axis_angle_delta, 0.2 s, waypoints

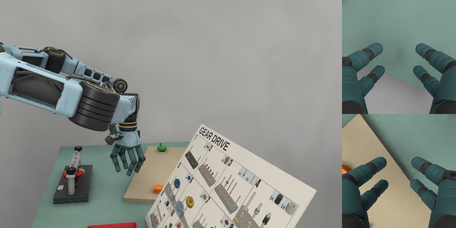R 477 -53 71, 0 0 -100, -45 89 0, 32, tips 19 -24 131, 19 24 131, -19 25 131, -19 -24 131. L 578 368 92, 0 0 -100, -95 -30 0, 43, tips 18 30 131, 19 -29 131, -19 -29 131, -19 30 131. Base. Camera 182 -935 424, 45 88 -17, 89 -45 3

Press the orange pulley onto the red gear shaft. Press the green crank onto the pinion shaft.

right position: 0.4 0.0 -0.2; rotation: 0.18 0.97 -0.18 0.2; thumb: 0.0 0.0 0.0; index: 0.0 0.0 0.0; middle: 0.0 0.0 0.0; ring: 0.0 0.0 0.0
left position: 0.4 0.0 -0.3; rotation: 0.15 0.99 0.01 0.3; gripper: 4.3; thumb: 0.0 0.0 0.0; index: 0.0 0.0 0.0; middle: 0.0 0.0 0.0; ring: 0.0 0.0 0.0
base: 3.1 0.8 -4.3
